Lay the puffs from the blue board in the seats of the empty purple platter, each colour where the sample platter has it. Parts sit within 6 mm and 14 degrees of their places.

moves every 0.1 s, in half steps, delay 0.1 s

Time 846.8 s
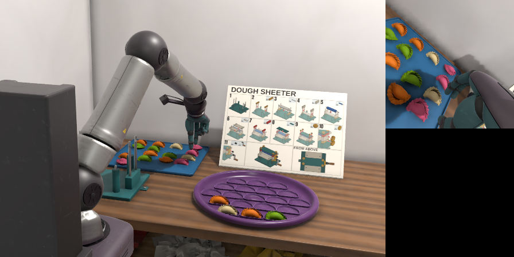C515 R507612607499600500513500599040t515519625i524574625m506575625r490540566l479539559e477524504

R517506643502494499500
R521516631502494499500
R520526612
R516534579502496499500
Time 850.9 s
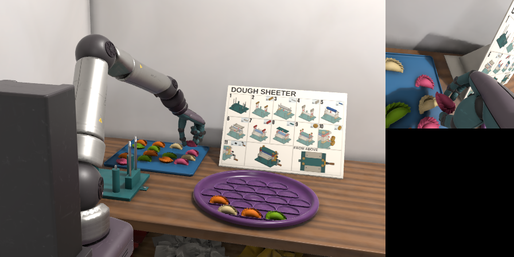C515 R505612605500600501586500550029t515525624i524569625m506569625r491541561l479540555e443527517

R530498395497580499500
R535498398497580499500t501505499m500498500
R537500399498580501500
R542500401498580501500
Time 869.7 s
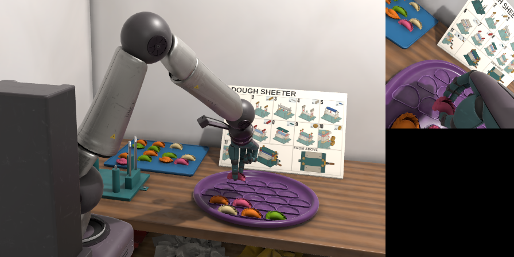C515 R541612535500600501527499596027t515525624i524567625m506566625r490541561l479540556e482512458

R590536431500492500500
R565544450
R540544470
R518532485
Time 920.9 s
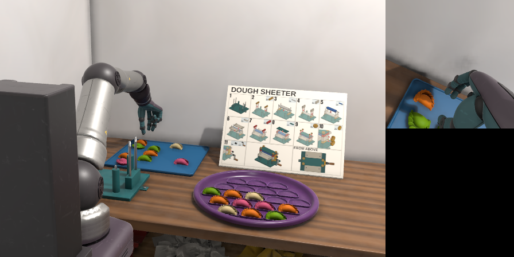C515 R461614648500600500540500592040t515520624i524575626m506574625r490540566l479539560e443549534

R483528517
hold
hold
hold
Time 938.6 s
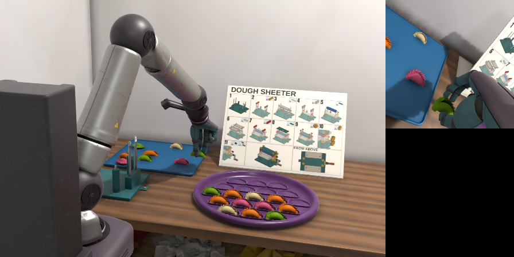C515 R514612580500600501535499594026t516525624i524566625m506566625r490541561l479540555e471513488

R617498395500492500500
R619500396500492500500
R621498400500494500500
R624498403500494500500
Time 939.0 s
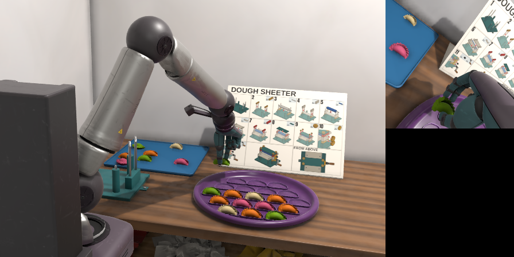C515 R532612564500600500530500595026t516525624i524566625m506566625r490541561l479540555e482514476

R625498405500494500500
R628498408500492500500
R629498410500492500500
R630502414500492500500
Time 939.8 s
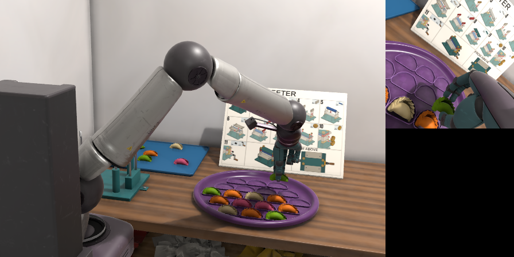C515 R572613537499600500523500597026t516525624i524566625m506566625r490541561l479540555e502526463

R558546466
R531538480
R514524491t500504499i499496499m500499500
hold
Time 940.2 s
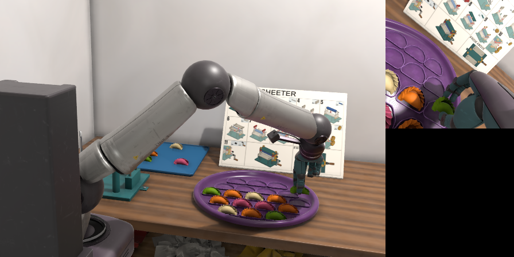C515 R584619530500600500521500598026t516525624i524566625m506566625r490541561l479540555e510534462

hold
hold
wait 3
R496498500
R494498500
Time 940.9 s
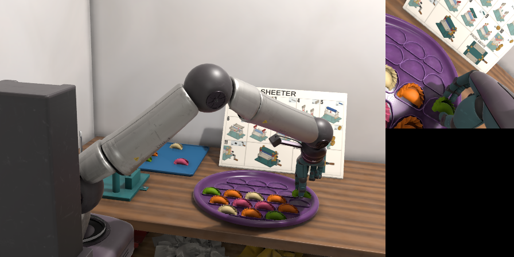C515 R585621530500600500521500598026t515525624i524566625m506566625r490541561l479540555e511535462

hold
hold
hold
R496512500
R493524498
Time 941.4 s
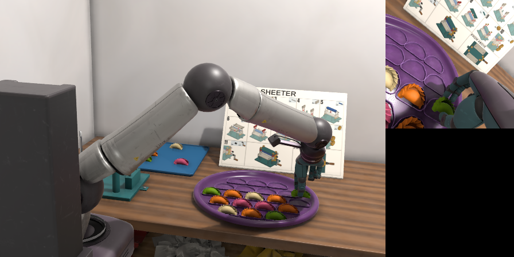C515 R584621530500600500521500598026t515525624i524566625m506566625r490541561l479540555e511535462

R493532498
R493530498
R496518500
R497508499502502499500
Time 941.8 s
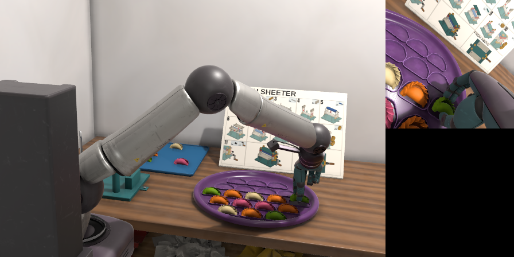C515 R584625530500600500521500598026t515525624i524566625m506566625r490541561l479540555e512536462

hold
hold
R497498499500500500500
hold
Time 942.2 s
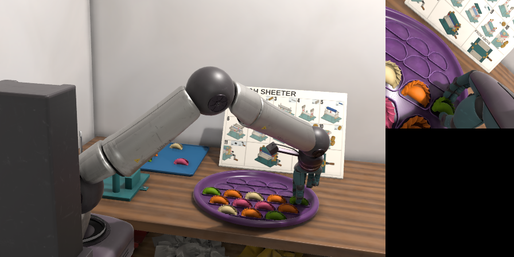C515 R584627530500600501522499598026t515525624i524566625m506566625r490541561l479540555e512537461

Rt500503500i500498500
Rt500501500i500499500
Rt500499500i500501500m500501500
Rt500497500i500503500m500504500
Rt500495500i500505500m500506500
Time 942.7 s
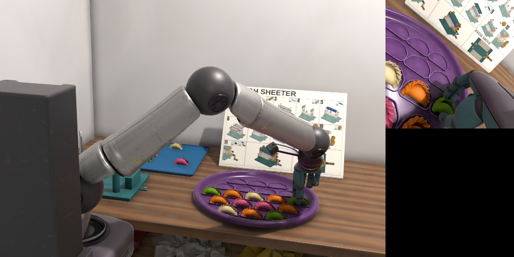C515 R584627530500600500522500598028t515524624i524567626m506566625r490541561l479540555e512537461

Rt500495500i500507500m500507500r500500502l500500502
Rt500497500
Rt500499500r500500503
R497496499l500500502
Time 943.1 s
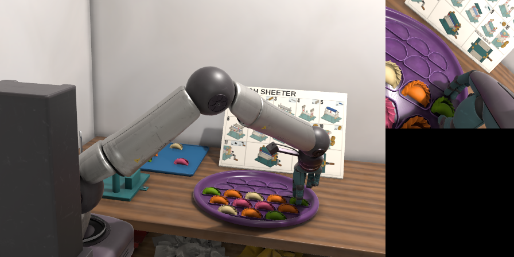C515 R584627530500600500522500598039t515519624i524573626m506574625r490541562l478540557e512537461

R499484498r500500502
R498470501r500500502
R491448505l500499501
R478432515500498500500
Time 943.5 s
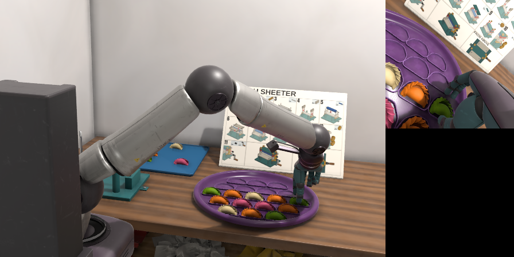C515 R584624530500600500522500598040t515519624i524574626m506574625r490541565l478540559e512536461

R451428535500496500500l501499501
R423436558500494500500
R400454575500492500500
R390472583500492500500
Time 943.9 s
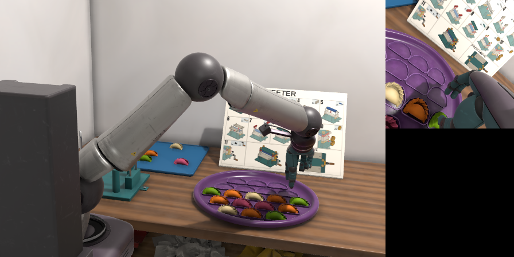C515 R576614536500600500520500598041t515519624i524574626m506574625r490541566l479539560e507530463

R385486587500492500500
R383494588500492500500
R382496590500490500500
R381496589500490500500
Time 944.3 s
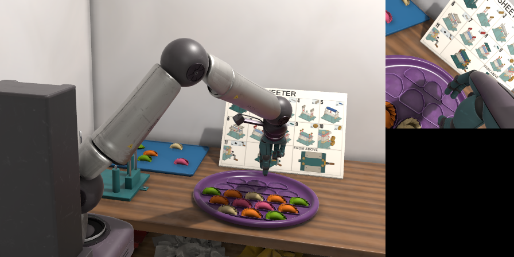C515 R559612550500600500516500599040t515519624i524574626m506574625r490541566l479539560e499524467

R381498589500490500500
R381498589500492500500
R383498588500492500500
R384498590500492500500
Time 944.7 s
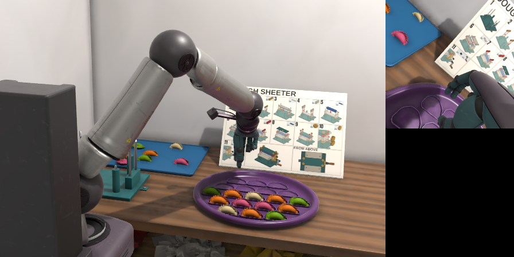C515 R541612564500600500511500599040t515519624i524574626m506574625r490541566l479539560e493520474

R383498588500492500500
R383498588500492500500
R383498588501492502500
R383498588501490502500
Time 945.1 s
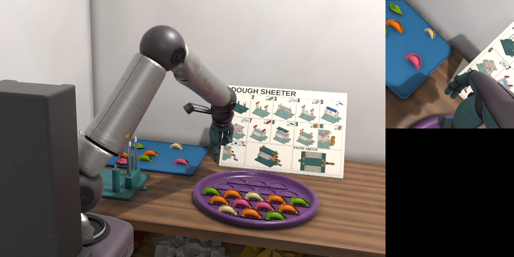C515 R523612578500600500506500600041t515519624i524574626m506574625r490541566l479539560e487518481

R384496590502490499500
R384498590502490499500
R383498588502492499500
R383498588500492500500
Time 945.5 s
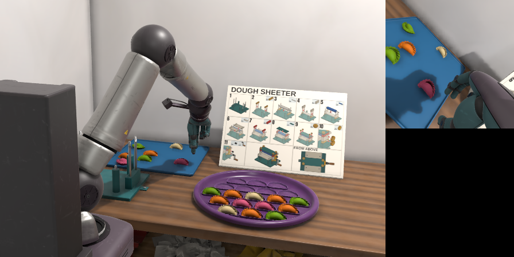C515 R505611592500600500501500600040t515519624i524574626m506574625r490541566l479539560e481519490

R383498588500492500500
R383498588500492500500
R384502590500492500500
R387506586502492499500
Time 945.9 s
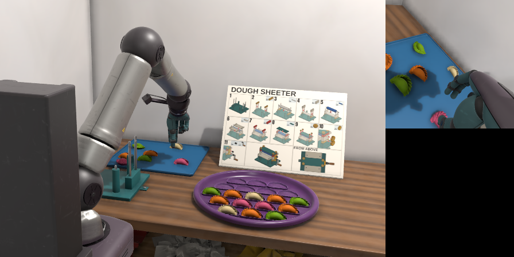C515 R487611606500600500497500600040t515519624i524574626m506574625r490541566l479539560e474521500

R395516579502492499500
R410526567502492499500
R435534550
R459538532
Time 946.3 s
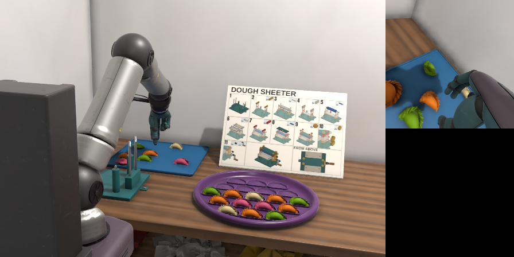C515 R471614619500600500492500600041t515519624i524574626m506574625r490541566l479539560e467525510

R478530515
R491516505
hold
hold
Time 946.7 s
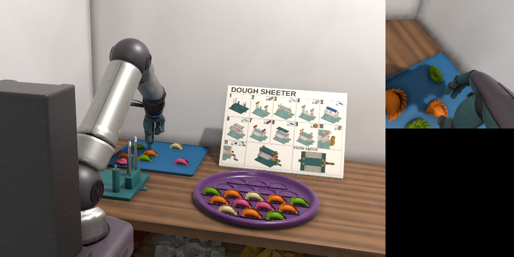C515 R467619622500600500492500600041t515519624i524574626m506574625r490541566l479539560e465528515

hold
hold
hold
R503498497
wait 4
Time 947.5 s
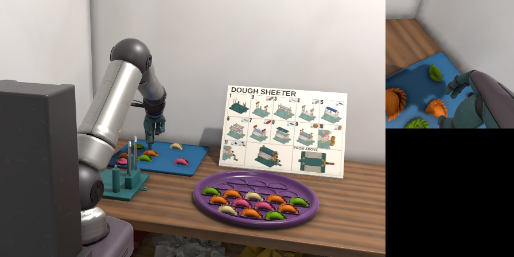C515 R468619622500600500492500600041t515519624i524574626m506574625r490541566l479539560e466528515

R501522497
R502542499
R502550499
R502540499
R501522497
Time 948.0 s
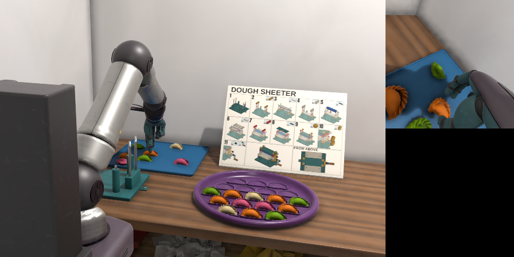C515 R468624622500600500492500600041t515519624i524574626m506574625r490541566l479539560e466530517

hold
hold
hold
hold
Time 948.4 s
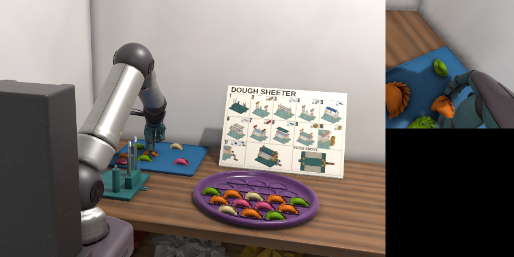C515 R468627622500600500492500600041t515519624i524574626m506574625r490541566l479539560e467531518

Rt500505500i500494500m500496500
hold
Rt500505500i500494500m500496500
Rt500504500i500494500m500496500
Rt500499500i500499500m500496500
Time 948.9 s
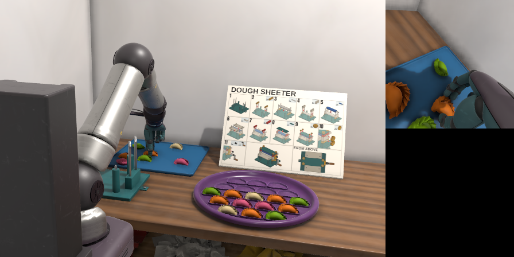C515 R468627622500600500492500600032t515523624i524569626m506570625r490541566l479539560e467531518

Rm500496500
Rm500496500
Rm500495500
Rt501503500i499497500m500500499
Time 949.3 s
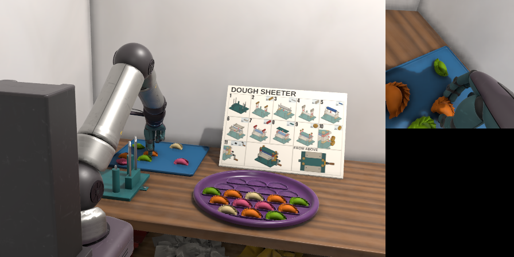C515 R468627622500600500492500600031t515522624i524568626m506566625r490541566l479539560e467531518

Rt501507499i499496499m500500499r500500498l500501498
R499492498r500500497l500500497
R499478498t500506499m500498500
R504458494t500505499r500500497l500500498
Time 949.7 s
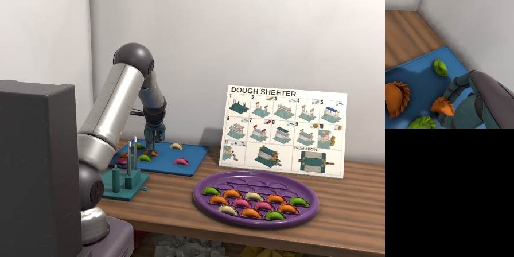C515 R468626622500600500492500600028t515523624i524567625m506566625r490541563l479539558e467531518

R512436487498502501500l500501498
R532428467498504501500
R557430441500508500500
R580446415500510500500
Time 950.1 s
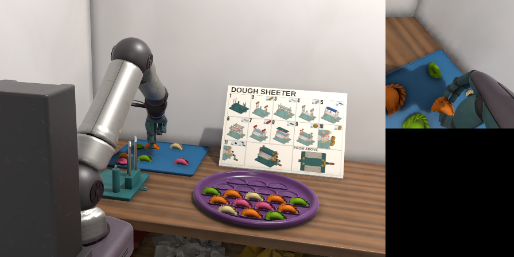C515 R470617620500600500493500600027t515524624i524567625m506565625r490541561l479540555e466528514

R595464399501512502500
R601480392501514502500
R605490391500514500500
R605496391500514500500
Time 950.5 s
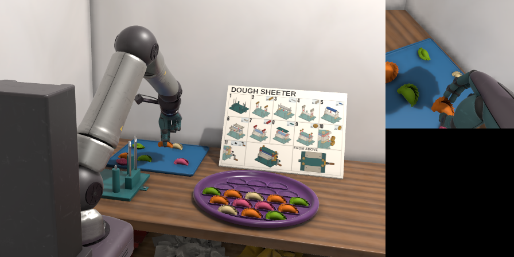C515 R485612605500600500500500600027t515524624i523567625m506565625r490541561l479540555e471520502

R604498389498514501500
R606500388498514501500
R604500389498512501500
R606500388500512500500
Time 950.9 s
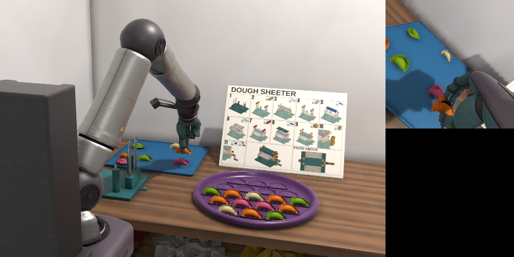C515 R501612588500600500507500600027t515524624i523567625m506565625r490541561l479540555e476516490

R604500389500512500500
R604502389500514500500
R604506389500514500500
R598516396500514500500
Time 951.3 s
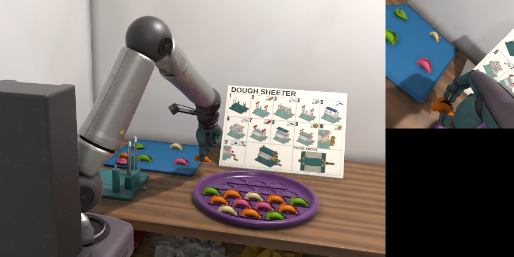C515 R517612571500600500514500599027t515524624i523566625m506565625r490541561l479540555e480514479

R587528406500512500500
R567540426
R544546452497506499500
R524540472
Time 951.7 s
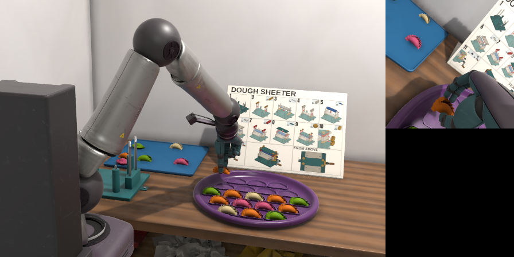C515 R530616557499600500520500598027t515524624i523566625m506565625r490541561l479540555e485515471

Rt499503500
hold
hold
R499500498502500499500t500504499i500497500m500497499
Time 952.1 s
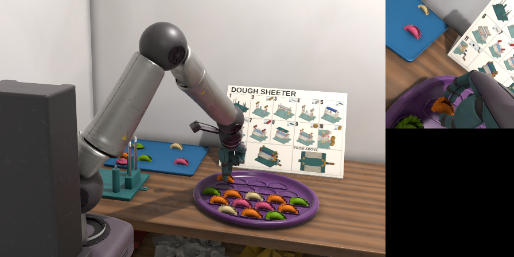C515 R533621555500600499521501598027t514524624i523566625m506565625r490541561l479540555e488516470

hold
hold
hold
R497512499500506500500
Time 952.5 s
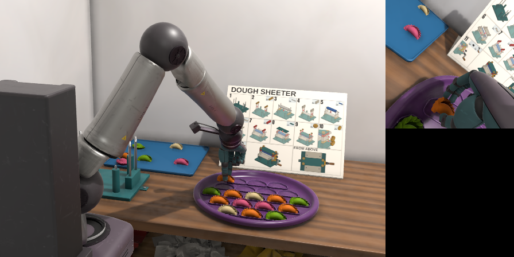C515 R533621555500600500521500598026t514524624i524565626m507564625r490541561l479540555e488516470

R496526500500512500500
R496534500t501505499
R496530501
R497520499
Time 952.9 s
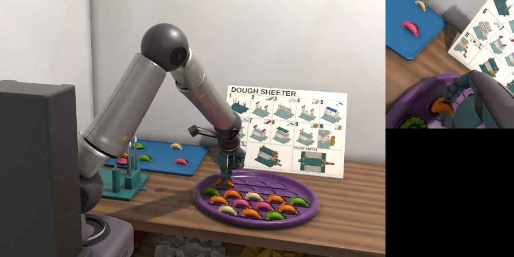C515 R532625555500600500525500597026t514524624i524565626m507564625r490541561l479540555e489517471

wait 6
R497498499
hold
hold
Rt501502500i500499500m500499500
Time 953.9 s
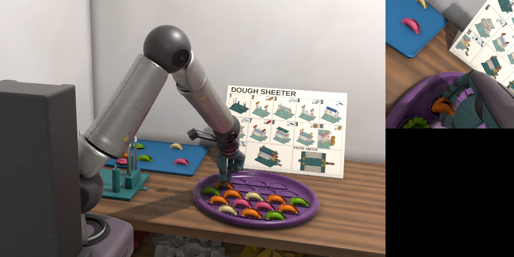C515 R532627555500600500526500597026t514524624i524565626m507564625r490541561l479540555e490518472

Rt500499500i500499500m500499500
Rt500498500i500502500m500502500
Rt500496500i500505500m500505500
Rt500494500i500509500m500509500r500500501l500500501
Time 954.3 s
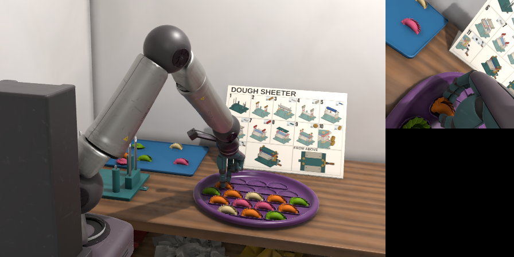C515 R532627555500600500526500597029t514522624i524566626m507565625r490541561l479540555e490518472

Rt500497500m500508500r500500502l500500502
Rt501499500r500499503
Rr500500502l500500502
R499492498r500500502
R499478498r500500502l500500501
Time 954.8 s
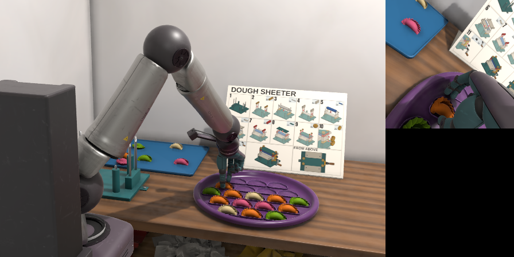C515 R532627555500600500526500597041t515519624i524575626m507574625r491540564l478540557e490518472

R495458504500502500500l500500501
R487438511
R469430531500502500500l501499501
R444432557500504500500
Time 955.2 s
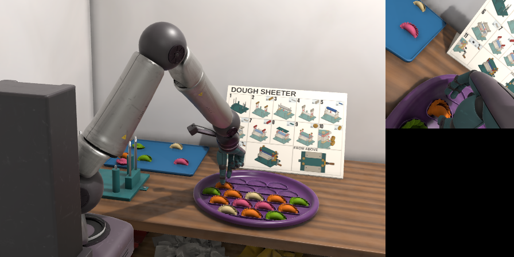C515 R532622556500600500527500596041t515519624i524575626m507574625r491540566l478540559e487516472

R423446580500504500500
R409464595500506500500
R401480602500506500500
R398490606500506500500
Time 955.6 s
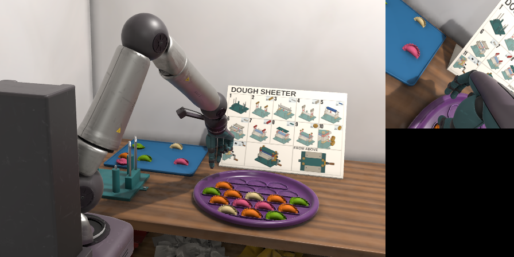C515 R522613566500600500529500596041t515519624i524575626m507574625r491540566l479539559e477512477

R398494606502506499500
R398496606502506499500
R398498606502506499500
R398498606500506500500
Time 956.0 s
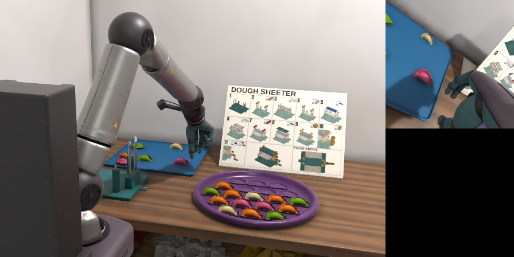C515 R507612583500600500532500595041t515519624i524575626m507574625r491540566l479539559e468512489

R396498606500506500500
R398498606500506500500
R398498606502506499500
R398498606502506499500
